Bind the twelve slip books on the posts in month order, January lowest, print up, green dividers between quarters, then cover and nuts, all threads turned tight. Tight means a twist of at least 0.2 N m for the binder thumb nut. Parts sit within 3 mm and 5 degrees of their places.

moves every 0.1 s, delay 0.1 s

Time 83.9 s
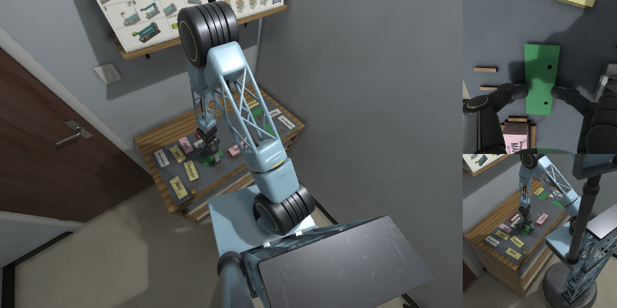C560 R470725376500600500442500581040t500467658i530625657m500530660r470625657e489544357

R500471500t500496502
R500468500
R500471500e520479488
R499482500
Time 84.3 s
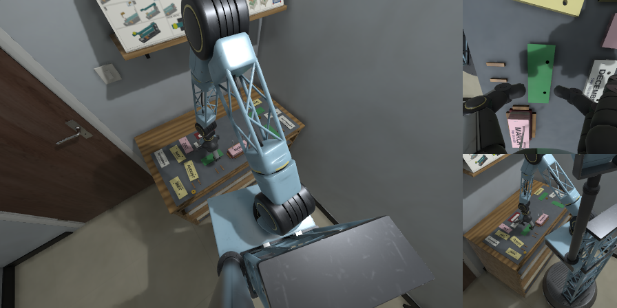C560 R470715376500600500442500581051t500462660i530625657m500536664r470625657e494535352

R500492500
R500498499
hold
hold
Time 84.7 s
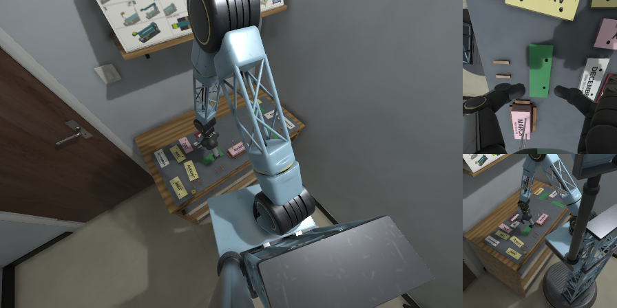C560 R470709376500600500442500581051t500462660i530625657m500536664r470625657e498531349

hold
hold
hold
hold
R500506500
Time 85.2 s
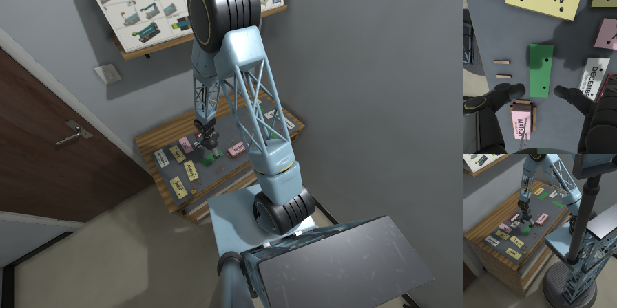C560 R470710376500600500442500581051t500462660i530625657m500536664r470625657e498532350

R500513500
R500525500
R500533500
R500529500
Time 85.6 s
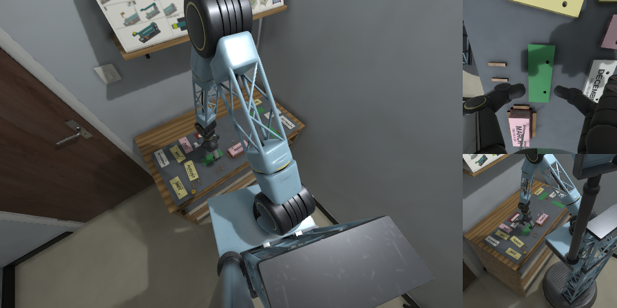C560 R470719376500600500442500581051t500462660i530625657m500536664r470625657e493539355

R500518501t500502498m500499497
R500509500t500506498m500496496
R500505500m500496497
R500503500t500503499m500496499
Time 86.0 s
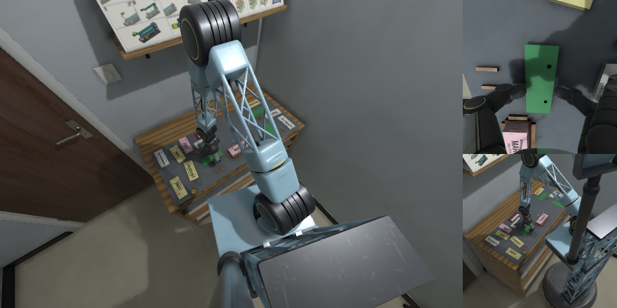C560 R470725376500600500442500581046t500465659i530625657m500534661r470625657e490543357

Rt500501499m500496499
Rm500497500
Rt500502500m500499500
Rm500499500
Rt500501500
hold
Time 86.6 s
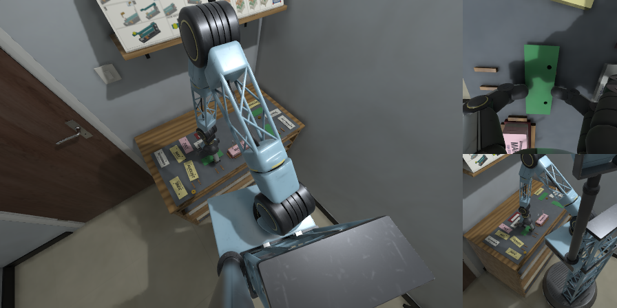C560 R470725376500600500442500581039t500468658i530625657m500530660r470625657e489544357

hold
R501496500t500496500m500504500
R501492500t500493504m500507504
R500482500
R500474500
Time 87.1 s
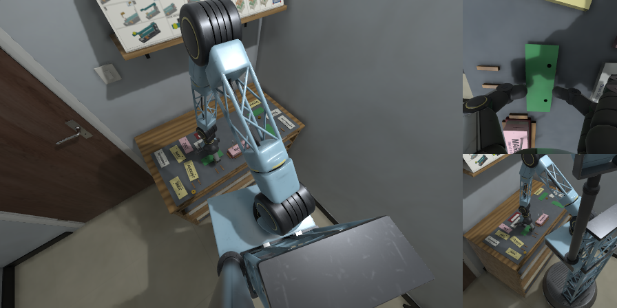C560 R470721376500600500442500581049t500463660i530625657m500535663r470625657e491541355

R500471500t500498501
R500474500m500501500
R499483500
R500492500
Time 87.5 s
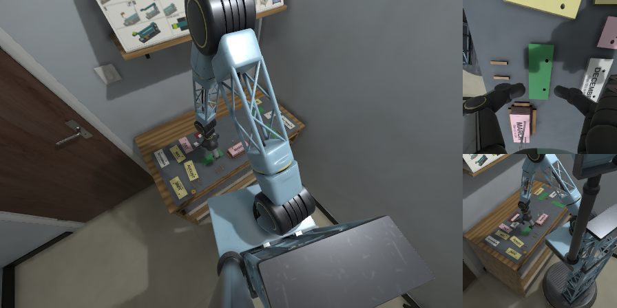C560 R470711376500600500442500581052t500461662i530625657m500537664r470625657e496534351

R500498500
hold
hold
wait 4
R500506500
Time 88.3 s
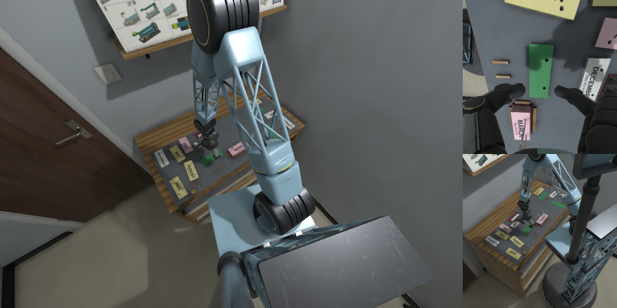C560 R470710376500600500442500581052t500461661i530625657m500537664r470625657e498532350

R500513500
R500525500
R500533500
R500529500
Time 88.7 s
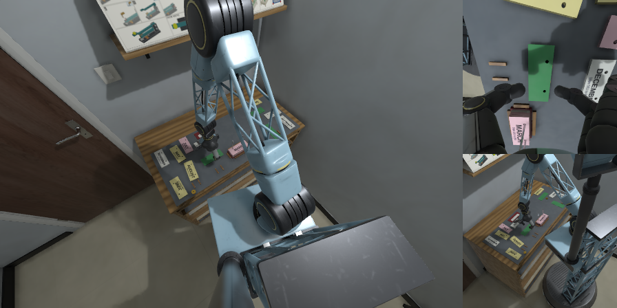C560 R470718376500600500442500581053t500461661i530625657m500537664r470625657e492540355

R500518500t500502497m500498497
R501509500t500505496m500495496
R501505500t500505497
Rm500496498
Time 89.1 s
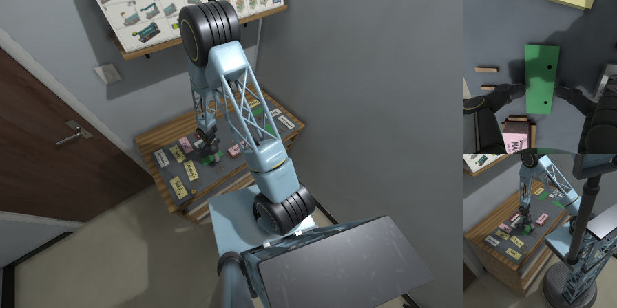C560 R470725376500600500442500581048t500463659i530625657m500535662r470625657e489544357

Rt500499501m500499500
Rt500499502i500499501m500496498r500498502
R500500500t500501501i500495504m500493497r500493506
Rt500502501i500491508r500493506
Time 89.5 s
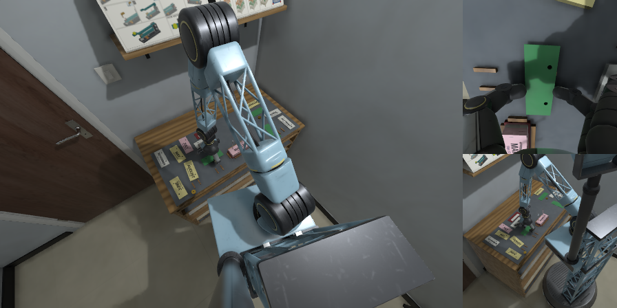C560 R470726376500600500442500581046t500463659i530624657m500533660r470624657e489544357

R500496500t500504499m500494499r500492506
R500489500t500505498i500492506r500492506
R501475500i500492506r500492506
R502461500t500505497i500492506r500492505
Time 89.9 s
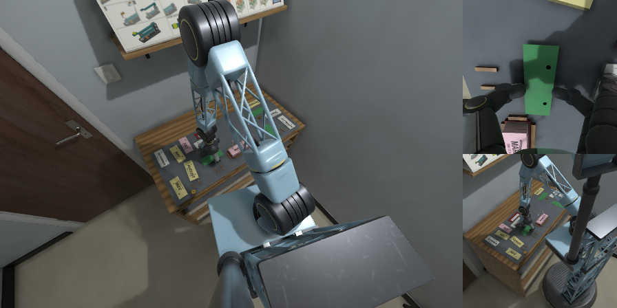C560 R470724376500600500442500581046t500463660i530615665m500532660r470615664e490542356

R507452502i500492505r500492505
R515449505i500497502r500492505
R528449510r500492505
R539450515i500498501r500492504e548466476
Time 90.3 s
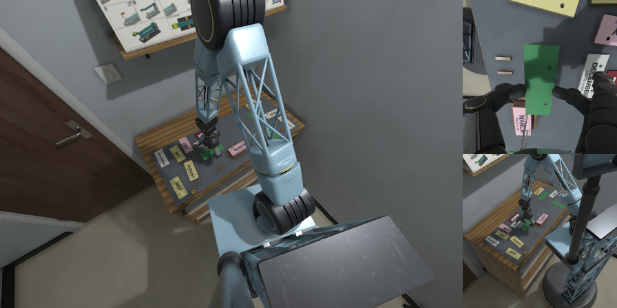C560 R473705377500600501442500581046t500463659i530606671m500533661r470606671e503528347

R549457518e542472475
R553464519499501500500e539478479
R555478520i500497501r500496502
R555492520
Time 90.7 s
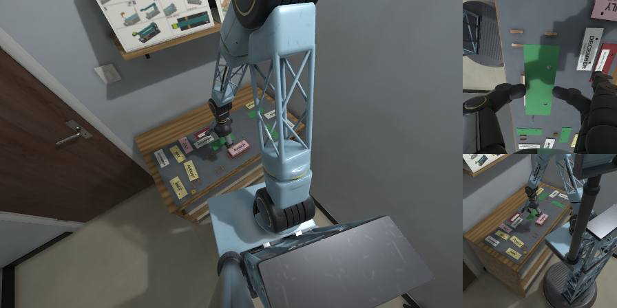C560 R492686384500600500442499581046t500463659i530604672m500533661r470598675e522515337

R547509517i500496502
R535519513i500495502r500499500
R521519507
R510512503i500496502
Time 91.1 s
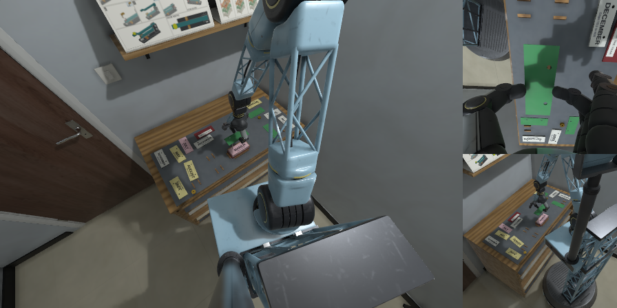C560 R513689391500600499442500582046t500463659i530598675m500533661r470594677e533518343

Ri500497501
R500501500
hold
hold
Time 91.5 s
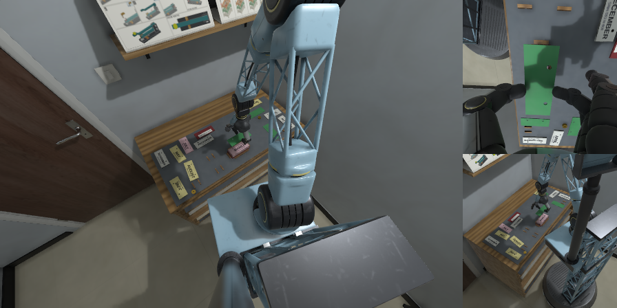C560 R515691392500600500442500582046t500463659i530595676m500533661r470594676e533518345

hold
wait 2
R500502500500499500500
R500505501
R500507501
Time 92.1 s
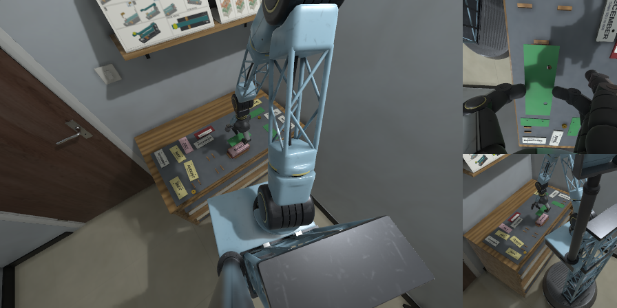C560 R515692392500600500441500581046t500463659i530594676m500533661r470594676e533518345

R500507500
R500506500
R500506500
R500505500
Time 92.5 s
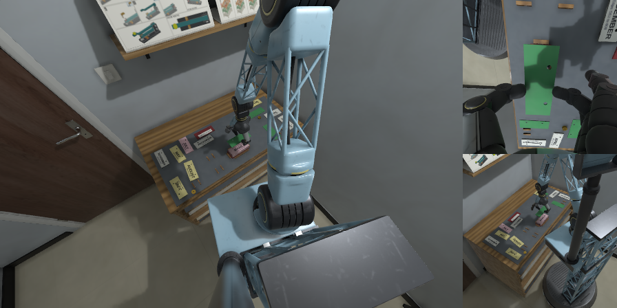C560 R515695392500600500441500581046t500463659i530594676m500533661r470594676e532520347

hold
hold
R500500500
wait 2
R500503500
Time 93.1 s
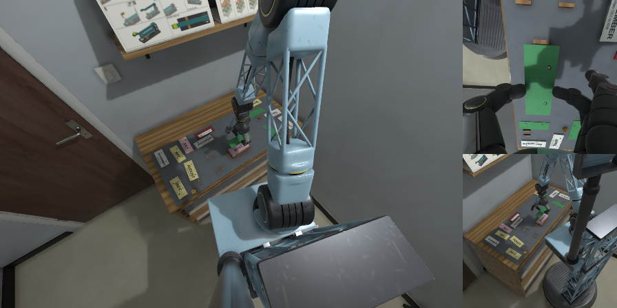C560 R514696392500600500441500581046t500463659i530594676m500533661r470594676e531521348

R500507500
R500517500
R501526500
R501531500
